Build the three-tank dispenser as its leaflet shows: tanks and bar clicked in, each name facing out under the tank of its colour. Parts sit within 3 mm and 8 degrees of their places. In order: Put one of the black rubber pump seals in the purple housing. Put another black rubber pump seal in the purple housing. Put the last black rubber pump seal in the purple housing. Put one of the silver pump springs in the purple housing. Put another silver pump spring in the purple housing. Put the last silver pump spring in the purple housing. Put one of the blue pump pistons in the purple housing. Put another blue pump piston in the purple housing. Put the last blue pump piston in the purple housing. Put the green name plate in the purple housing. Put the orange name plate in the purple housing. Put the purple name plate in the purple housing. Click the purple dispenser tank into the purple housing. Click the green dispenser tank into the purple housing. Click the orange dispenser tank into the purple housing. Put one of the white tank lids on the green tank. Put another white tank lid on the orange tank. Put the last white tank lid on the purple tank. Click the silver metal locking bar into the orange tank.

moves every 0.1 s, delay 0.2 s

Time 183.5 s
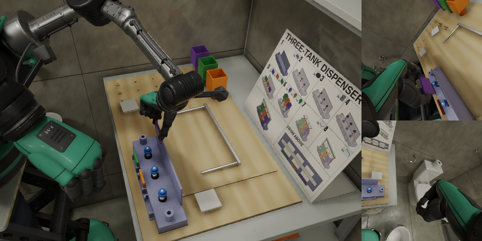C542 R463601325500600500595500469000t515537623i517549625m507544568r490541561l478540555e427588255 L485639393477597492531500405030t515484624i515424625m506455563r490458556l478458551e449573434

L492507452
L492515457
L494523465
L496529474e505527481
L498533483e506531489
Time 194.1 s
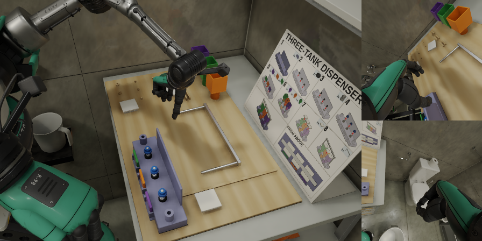C542 R466601305500600501595500469000t515537623i518548625m507544568r490541561l478540555e411600248 L494645426485599494531499405066t515493624i524412625m506412625r490460566l479461560e446573452

L516498557502500498500e491507524
L516497556501499497500
L516498556501500497500
Rt500503499 L516498557501500497500
L516499557502500497500
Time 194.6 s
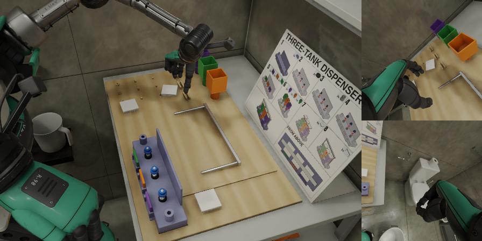C542 R466601305500600501595500469000t515537623i518548625m507544568r490541561l478540555e411600248 L502644454490599495531499405068t515495625i524412625m506412625r490460566l478461560e441575465

L517498556502500497500
Rt501503499 L517498556502500497500
L517498556501500497500
L516499557501500497500
L516498556501500497500e506521504
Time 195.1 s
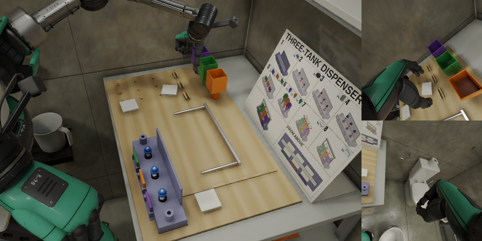C542 R466601305500600501595500469000t515537623i518548625m507544568r490541561l478540555e411600248 L510643483494600497531499405068t515495625i524412625m506412625r490460566l478461560e438579471

L516499555502500497500e510524498
L515501550501499497500
L514502545
L510509534501500498500
L507518521
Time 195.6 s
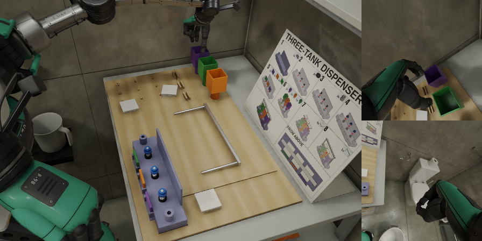C542 R466601305500600501595500469000t515537623i518548625m507544568r490541561l478540555e411600248 L518643510498600498531499405068t515495625i524412625m506412625r490460566l478461560e442589471

L504518509
L502511502501500499500
L501502500
hold
hold
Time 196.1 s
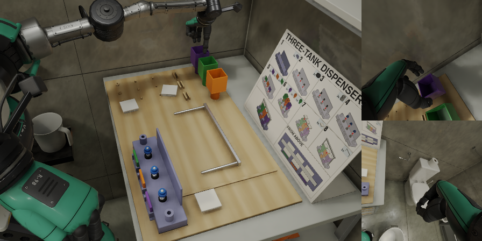C542 R466601305500600501595500469000t515537623i518548625m507544568r490541561l478540555e411600248 L520649518499600499531499405068t515495625i524412625m506412625r490460566l478461560e448599464

hold
hold
L501500499
hold
hold
Rt500502499
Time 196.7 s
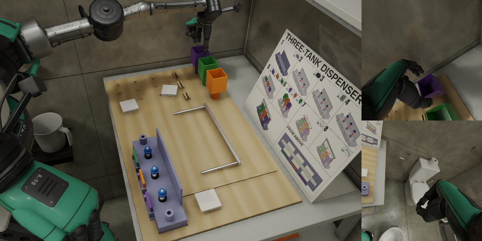C542 R466601305500600501595500469000t515537623i518549625m507544568r490541561l478540555e411600248 L521649518500600499531500405068t515495624i524412625m506412625r490460566l478461560e448599464

hold
hold
L499503502500501499500
L498508502500502499500
L497512502500502499500
L498513501
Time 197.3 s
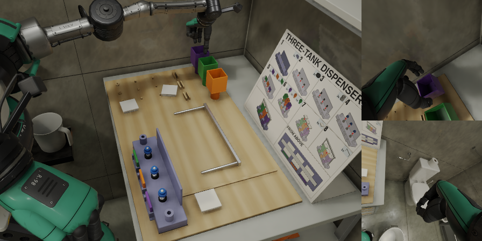C542 R466601305500600501595500469000t515537623i518548625m507544568r490541561l478540555e411600248 L521650518500600500530500405068t515495624i524412625m506412625r490460566l478461560e448599465

L500512500
L500512499
L500508499
hold
Rt500503499
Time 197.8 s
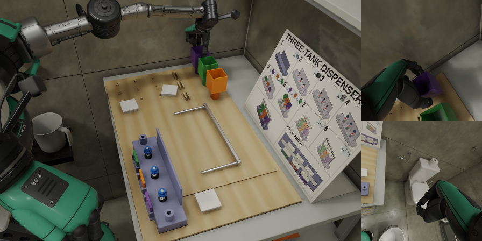C542 R466601305500600501595500469000t515537623i518548625m507544568r490541561l478540555e411600248 L520656518501600500529499404068t515495625i524412625m506412625r490460566l478461560e445599469

hold
hold
Rt501503500
hold
L500499501
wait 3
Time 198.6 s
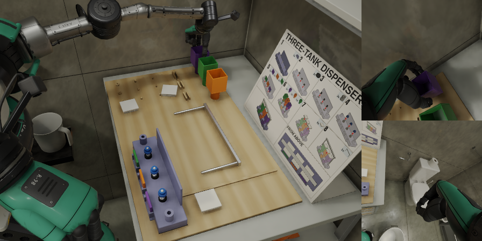C542 R466601305500600501595500469000t515537623i518549625m507544568r490541561l478540555e411600248 L520656519501600499529499404068t515495625i524412625m506412625r490460566l478461560e445600469

Lt500495500i500506500m500505500
hold
Li500506500m500505500
Lt500496500i500505500m500505500
Lt500496500i500505500m500505500
Lt500496500i500505500m500505500
Lt500501500i500499500m500505500
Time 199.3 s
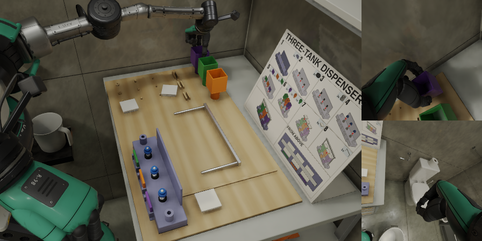C542 R466601305500600501595500469000t515537623i518549625m507544568r490541561l478540555e411600248 L520656519501600499529499404056t515490625i524419625m506417625r490460566l478461560e445600469

Lt501495500i500502500m500502500r500500499
Lt501486499i499506500m500505499r500500497l501500498
Lt501477497i499510499m500508498
L499497500t501478496i499511498m500510497r500500497l501500497
L499491500t501477496i499513498m500512497r500500497
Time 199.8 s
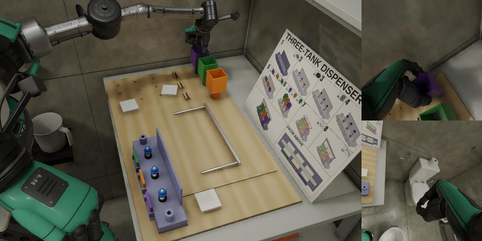C542 R466601305500600501595500469000t515537623i518549625m507544568r490541561l478540555e411600248 L520656519501600499529499404052t515488625i524421625m506421626r490460565l479461559e445600469

L499484500r500500497l501500497
L500480500r500500497
L499471499r500500497l500500498
L498460497l500500498
L495453490500503500500r500499497l500500498
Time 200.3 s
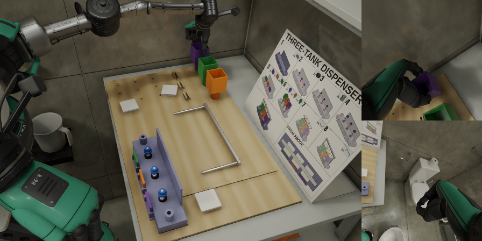C542 R466601305500600501595500469000t515537623i518549625m507544568r490541561l478540555e411600248 L520651519501600499529499404050t515487624i524421625m506421625r490460561l479461555e445597469

L490452480500506500500
L485459469501509500500l500499498
L480470459500512500500
Ri499500500 L477482452500514500500r499499499
L476492449500515500500e469486521
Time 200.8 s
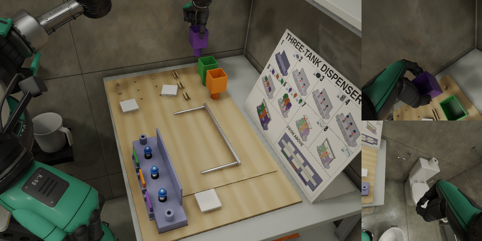C542 R466601305500600501595500469000t515537623i518549625m507544568r490541561l478540555e411600248 L517630511501600500522500403050t515487624i524422625m506421625r490459557l479460552e437584476

L476498448500515500500r500499499l500499499
Rt500503499 L476500447499515501500
L476500447499515501500
L475500447499515501500r500499499l500499500e487495506
L475500448499515501500e489494504
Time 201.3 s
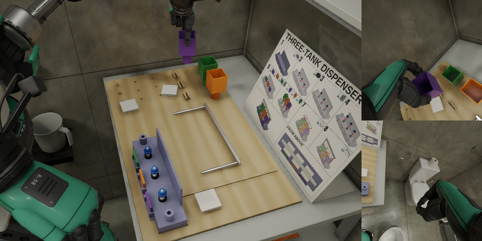C542 R466601305500600501595500469000t515538623i517550625m507544568r490541561l478540555e411600248 L505626487502600501498501400050t515487624i524422625m506421625r490458556l478459551e422578486

L476500447499515501500e494494501
L477501447499515501500e498495499
L478501446499515501500e502493495
L481501445500516501500
Rt501503500i500498499 L484500444500516501500
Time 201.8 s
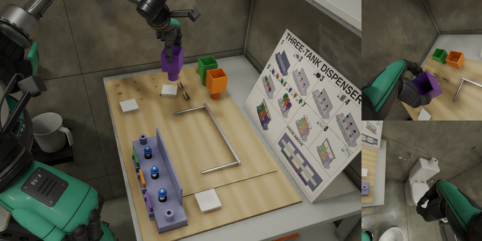C542 R466601305500600501595500469000t515538623i517550625m507544568r490541561l478540555e411600248 L493626461502600500472501404050t515487624i524422625m506421625r490457555l478458551e417576488

L488500443499517501500
L490500442499517501500e517488480
L494500442499517501500e519487477
L497500442500517500500e521487473
L500500442499517500500e522490471
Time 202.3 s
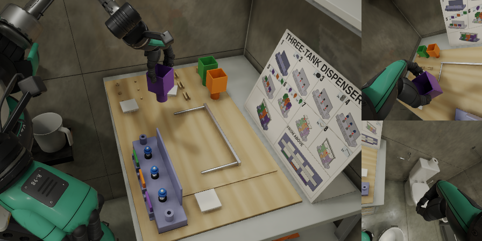C542 R466601305500600501595500469000t515537624i517549625m507544568r490541561l478540555e411600248 L485626433501600500447501415050t515487624i524422625m506421625r490457555l478458551e423571482

L501500442499518501500e522493469
L503499442499518501500e521494467
Rt501503499i500501500 L503500442500517500500e520494465
L504499442500517500500
L503499442499517500500
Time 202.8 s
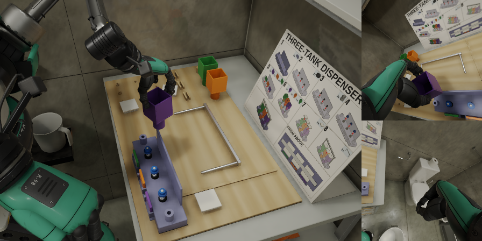C542 R466601305500600501595500469000t515537624i517549625m507544568r490541561l478540555e411600248 L485626405500600500424500435050t515487624i524422625m506421625r490457555l478458551e434566466

L503500444499517500500
L503503445499517499500e514502465
L504510452500515499500e512504468
L503520462500512500500e511507473
L502527475499508500500
